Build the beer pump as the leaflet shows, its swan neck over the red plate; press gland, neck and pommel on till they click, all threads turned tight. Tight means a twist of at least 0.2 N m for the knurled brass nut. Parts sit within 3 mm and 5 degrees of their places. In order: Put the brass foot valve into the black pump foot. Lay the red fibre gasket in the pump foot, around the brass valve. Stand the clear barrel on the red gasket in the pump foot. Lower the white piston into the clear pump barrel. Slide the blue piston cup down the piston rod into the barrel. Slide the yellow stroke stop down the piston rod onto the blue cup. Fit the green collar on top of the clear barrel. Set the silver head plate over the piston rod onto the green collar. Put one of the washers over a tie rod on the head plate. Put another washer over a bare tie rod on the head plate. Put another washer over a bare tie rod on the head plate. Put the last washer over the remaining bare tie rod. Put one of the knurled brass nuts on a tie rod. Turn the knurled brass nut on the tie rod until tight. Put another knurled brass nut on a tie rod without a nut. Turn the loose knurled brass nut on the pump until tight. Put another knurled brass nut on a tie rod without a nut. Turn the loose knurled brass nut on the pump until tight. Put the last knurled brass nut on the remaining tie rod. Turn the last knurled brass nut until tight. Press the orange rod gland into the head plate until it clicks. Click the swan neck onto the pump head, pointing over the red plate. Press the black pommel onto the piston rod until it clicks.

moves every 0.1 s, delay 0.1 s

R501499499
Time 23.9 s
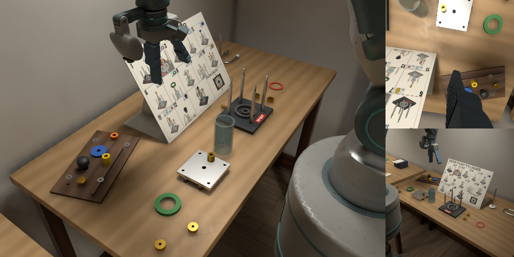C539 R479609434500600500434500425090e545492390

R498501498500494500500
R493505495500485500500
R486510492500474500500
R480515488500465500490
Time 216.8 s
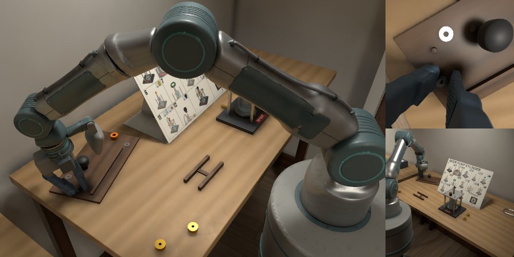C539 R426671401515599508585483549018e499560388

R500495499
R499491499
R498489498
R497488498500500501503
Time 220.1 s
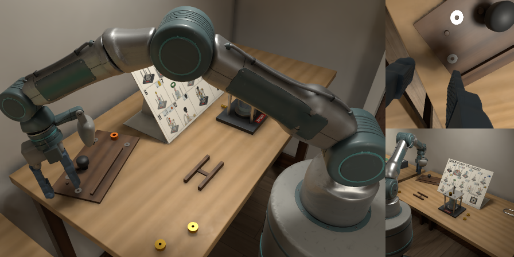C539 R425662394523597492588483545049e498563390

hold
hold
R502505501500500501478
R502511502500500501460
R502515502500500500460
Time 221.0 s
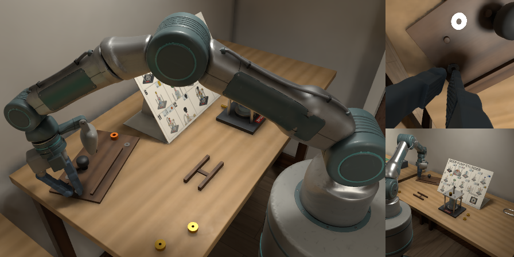C539 R425670395523597492588483545004e496566390

R501500500
hold
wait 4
R501499500
R497499501500500500504
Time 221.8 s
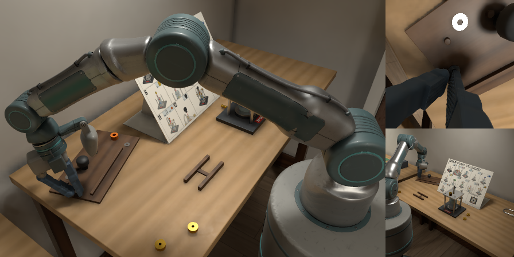C539 R425670395522597492588483545004e496566390

R489500501
R481500502500500500506
R476500502
R476500502500500501503
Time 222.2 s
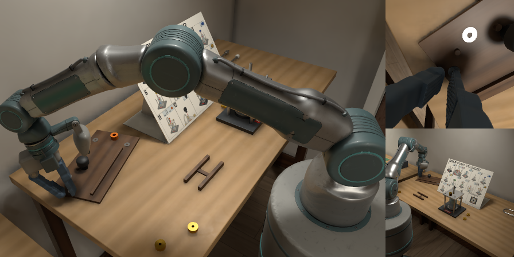C539 R417670396523597492588483545009e492575391

R480500501
R487499501
R495500500
R500500500
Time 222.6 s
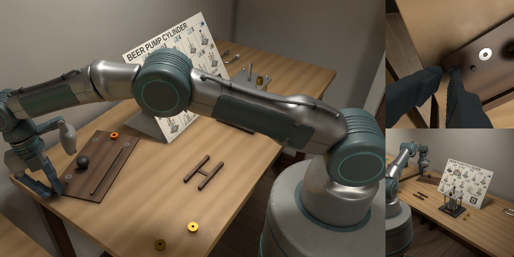C539 R411670396522597492588483545012e488584391

hold
hold
R496499500
R490499500500499500500
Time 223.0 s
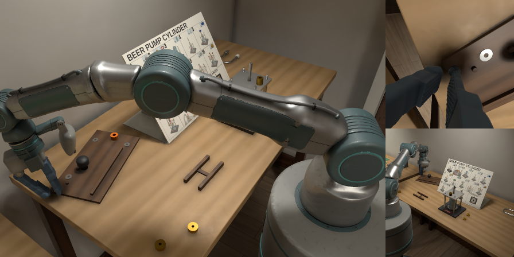C539 R410670396522597492588484545012e488585391

R488500498
R491500497
R496500497
R500499498
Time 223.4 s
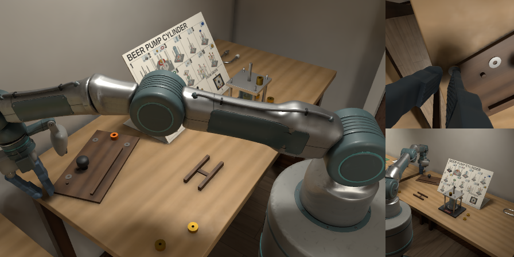C539 R405670396523597493587483545012e485597390

R502495499
R503492500500502500500
R502489500501509500500
R502490500503518500503
